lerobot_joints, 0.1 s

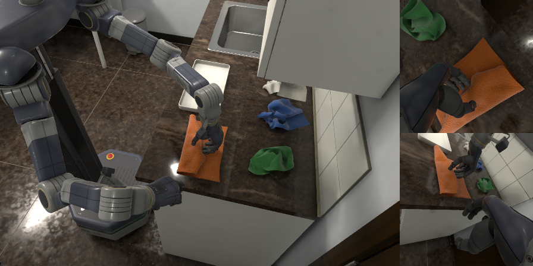R joints 53 51 -31 80 69 -103 -54, 507 -332 1002, 5 7 -100, 56 82 9, 50, tips 15 14 124, 24 79 125, 6 79 125, -10 40 66, -22 39 60. L joints -16 76 -55 34 50 -93 44, 555 -88 952, -53 -1 -85, -85 -1 53, 33, tips 15 -22 124, 21 -71 125, 4 -71 126, -13 -71 122, -28 -73 109. Torso joints 604. Base. Camera 658 -655 1761, -11 61 -79, 97 23 3
{"right_j1.pos": 52.5, "right_j2.pos": 50.8, "right_j3.pos": -30.7, "right_j4.pos": 80.2, "right_j5.pos": 68.8, "right_j6.pos": -102.9, "right_j7.pos": -54.3, "right_grip.pos": 52, "right_thumb_x.pos": 14.7, "right_thumb_y.pos": 14.3, "right_thumb_z.pos": 124.1, "right_index_x.pos": 23.9, "right_index_y.pos": 79.0, "right_index_z.pos": 125.4, "right_middle_x.pos": 6.0, "right_middle_y.pos": 79.1, "right_middle_z.pos": 125.0, "right_ring_x.pos": -9.8, "right_ring_y.pos": 40.1, "right_ring_z.pos": 65.8, "right_little_x.pos": -21.6, "right_little_y.pos": 39.3, "right_little_z.pos": 59.6, "left_j1.pos": -16.2, "left_j2.pos": 76.3, "left_j3.pos": -54.8, "left_j4.pos": 34.2, "left_j5.pos": 49.7, "left_j6.pos": -93.2, "left_j7.pos": 43.9, "left_grip.pos": 35, "left_thumb_x.pos": 15.0, "left_thumb_y.pos": -22.5, "left_thumb_z.pos": 124.5, "left_index_x.pos": 21.3, "left_index_y.pos": -70.7, "left_index_z.pos": 125.3, "left_middle_x.pos": 4.1, "left_middle_y.pos": -70.7, "left_middle_z.pos": 125.5, "left_ring_x.pos": -12.8, "left_ring_y.pos": -71.4, "left_ring_z.pos": 121.7, "left_little_x.pos": -28.0, "left_little_y.pos": -72.8, "left_little_z.pos": 109.2, "t1.pos": 603.9, "forward.pos": 0.0, "left.pos": 0.0, "turn_left.pos": 0.0}

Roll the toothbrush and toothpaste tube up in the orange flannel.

{"right_j1.pos": 52.5, "right_j2.pos": 50.7, "right_j3.pos": -30.7, "right_j4.pos": 80.1, "right_j5.pos": 68.8, "right_j6.pos": -102.8, "right_j7.pos": -54.5, "right_grip.pos": 52, "right_thumb_x.pos": 14.8, "right_thumb_y.pos": 14.7, "right_thumb_z.pos": 124.1, "right_index_x.pos": 23.8, "right_index_y.pos": 78.6, "right_index_z.pos": 125.4, "right_middle_x.pos": 6.0, "right_middle_y.pos": 78.6, "right_middle_z.pos": 125.0, "right_ring_x.pos": -9.9, "right_ring_y.pos": 40.1, "right_ring_z.pos": 65.8, "right_little_x.pos": -21.4, "right_little_y.pos": 39.3, "right_little_z.pos": 59.7, "left_j1.pos": -13.7, "left_j2.pos": 75.2, "left_j3.pos": -58.0, "left_j4.pos": 40.6, "left_j5.pos": 48.7, "left_j6.pos": -91.6, "left_j7.pos": 48.1, "left_grip.pos": 37, "left_thumb_x.pos": 15.1, "left_thumb_y.pos": -22.2, "left_thumb_z.pos": 124.5, "left_index_x.pos": 21.3, "left_index_y.pos": -71.8, "left_index_z.pos": 125.3, "left_middle_x.pos": 4.1, "left_middle_y.pos": -71.9, "left_middle_z.pos": 125.5, "left_ring_x.pos": -12.8, "left_ring_y.pos": -72.2, "left_ring_z.pos": 121.6, "left_little_x.pos": -28.0, "left_little_y.pos": -74.5, "left_little_z.pos": 109.2, "t1.pos": 604.8, "forward.pos": -0.2, "left.pos": 0.0, "turn_left.pos": 0.0}
